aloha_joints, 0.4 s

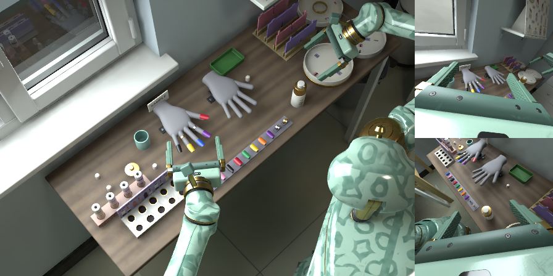R joints 77 128 -75 113 -49 61 -86, 355 -514 945, 58 42 -70, 58 -81 -2, 110. L joints 123 31 -107 117 10 -25 -73, 550 -78 1043, 48 -86 -18, -88 -48 -1, 110. Torso joints 191. Base. Camera 247 446 2164, 22 -43 -88, -92 -39 -4
[2.139, 0.537, -1.864, 2.045, 0.168, -0.440, -1.276, 1.00, 1.346, 2.234, -1.316, 1.972, -0.863, 1.071, -1.510, 1.00, 0.191, 0.000, 0.000, 0.000]

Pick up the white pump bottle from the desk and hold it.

[2.211, 0.547, -1.858, 2.108, 0.209, -0.497, -1.270, 1.00, 1.373, 2.296, -1.324, 1.993, -0.810, 1.084, -1.579, 1.00, 0.150, 0.000, 0.000, 0.000]
